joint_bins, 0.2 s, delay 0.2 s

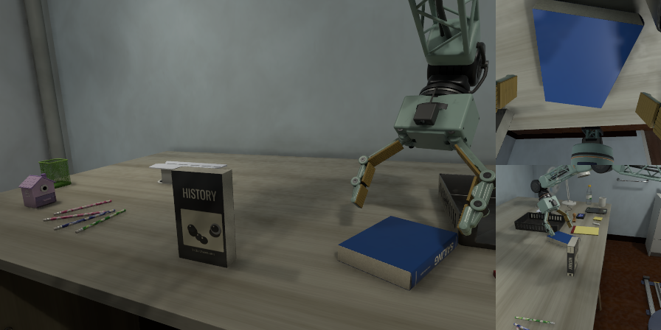R joints 15 79 39 6 98 9, 894 -202 72, -54 25 -81, -42 -91 0, 176. Torso joints 161. Camera 292 -181 292, 88 42 -21, 42 -91 -4

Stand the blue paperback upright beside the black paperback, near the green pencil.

128 131 126 128 127 128 254 128
